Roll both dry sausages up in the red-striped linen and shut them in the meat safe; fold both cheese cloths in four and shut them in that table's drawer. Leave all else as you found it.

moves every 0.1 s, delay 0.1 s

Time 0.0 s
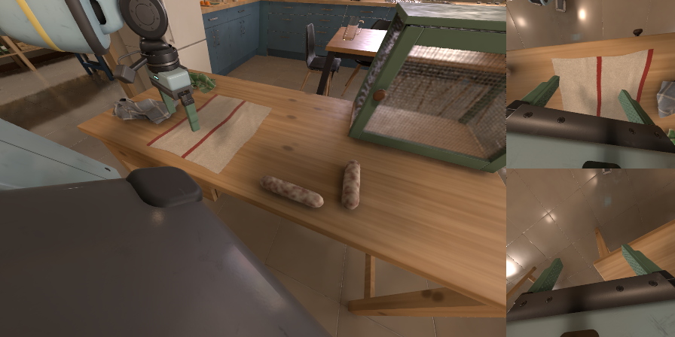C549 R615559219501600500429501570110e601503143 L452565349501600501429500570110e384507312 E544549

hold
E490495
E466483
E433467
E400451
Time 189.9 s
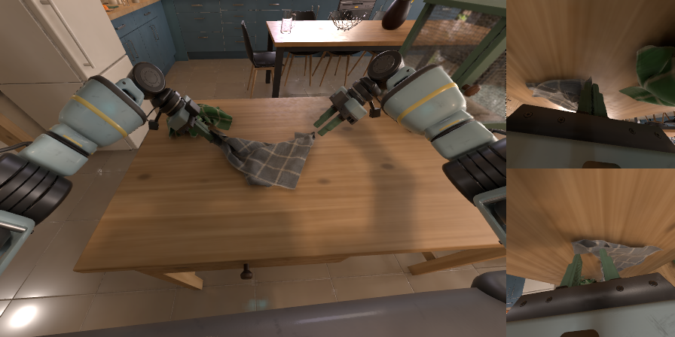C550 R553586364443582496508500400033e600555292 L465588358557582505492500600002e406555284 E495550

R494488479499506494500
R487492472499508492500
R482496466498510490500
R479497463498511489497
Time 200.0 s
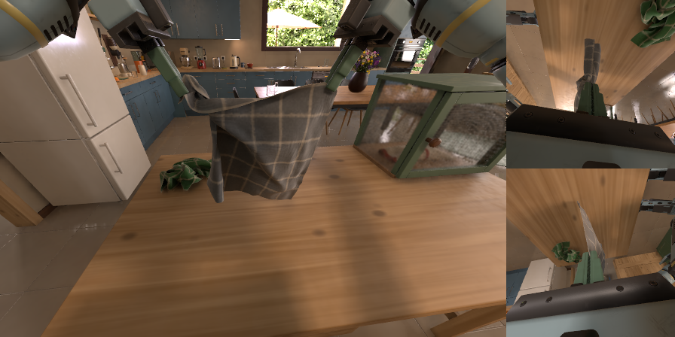C535 R537516341459591494513500401002e590514292 L468515332542590505487500599002e416513276 E492535

hold
hold
hold
hold
L500500500496492500500
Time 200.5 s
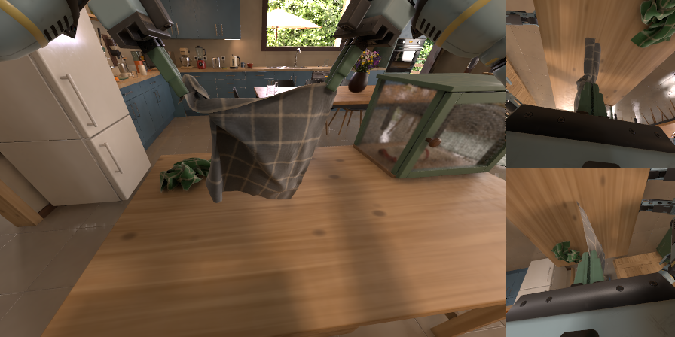C535 R537516341459591494513500401002e590514292 L468515332542590505487500599002e416513276 E492535

L500500500491481499500
L500500500487470499500
L499500500483462498500
L500499500481458498500e498494496
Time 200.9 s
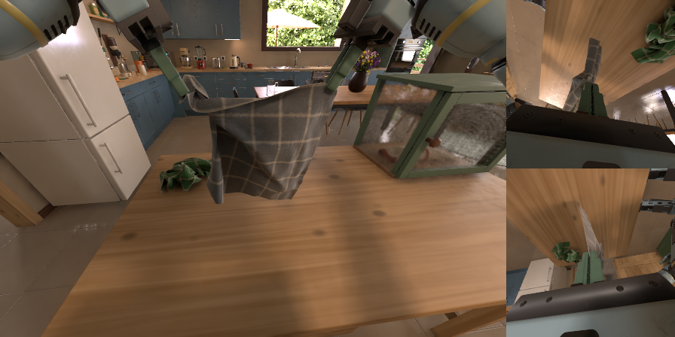C535 R537516341459591494513500401002e590514292 L468515332542591506455515588002e416513276 E492535

L500500500481458497500
L500499500481458497500
L499500500480457497500
L500500500480457498500
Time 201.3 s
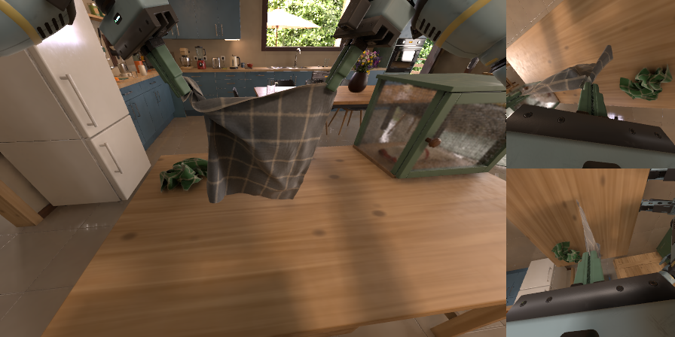C535 R537516341459591494513500401002e590514292 L468515332542590505415537538002e415512275 E492535

L500500500481458498500
L500500500481458498500e498495497
L500500500481457498500
L500499500481457498500
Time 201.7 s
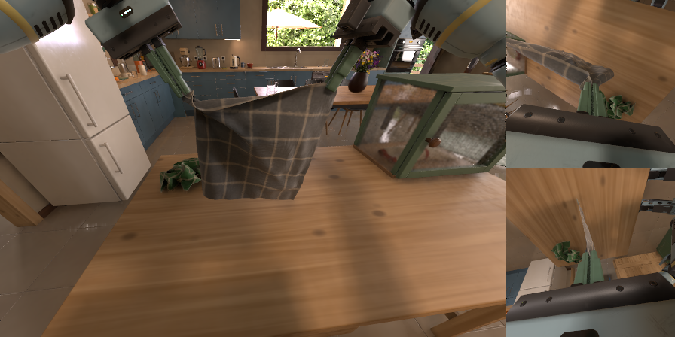C535 R537516341459591494513500401002e590514292 L468515332542591505414541470002e415511274 E492535

L500500500481457497500
L500500500481457497500
L499500500480457497500e499495498
L500500500480457498500
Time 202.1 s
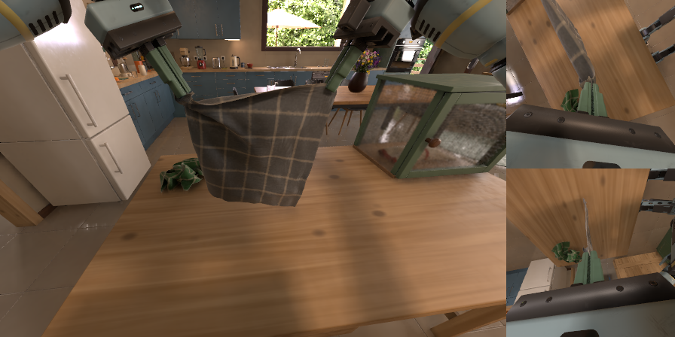C535 R537516341459591494513500401002e590514292 L468515332542591505453527416002e414510273 E492535

L500500500481459498500
L500500500485466498500
L499500500489475499500
L500500500494487499500
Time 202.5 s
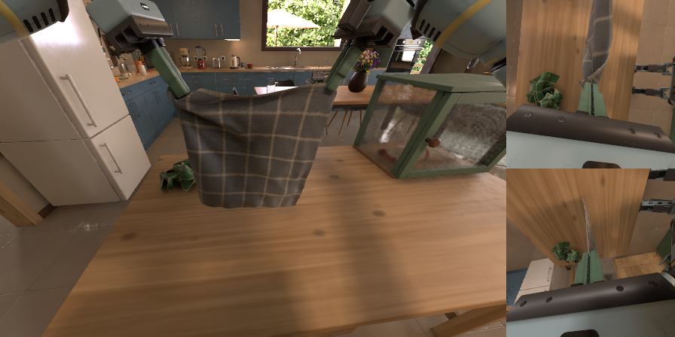C535 R537516341459591494513500401002e590514292 L468515332542591505506503400002e414508273 E492535

hold
L500500500500499500500
hold
hold
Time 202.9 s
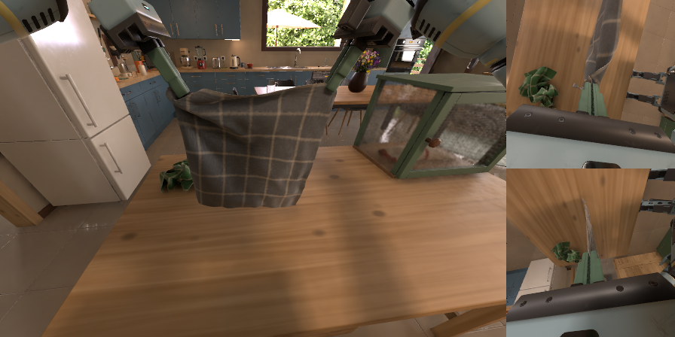C535 R537516341459591494513500401002e590514292 L468515332542591505513500401002e414508272 E492535

hold
hold
hold
hold
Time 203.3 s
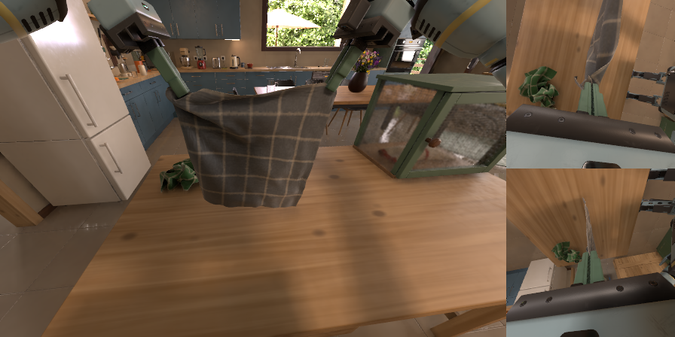C535 R537516341459591494513500401002e590514292 L468515332542591506513500401002e414508272 E492535

hold
hold
hold
hold
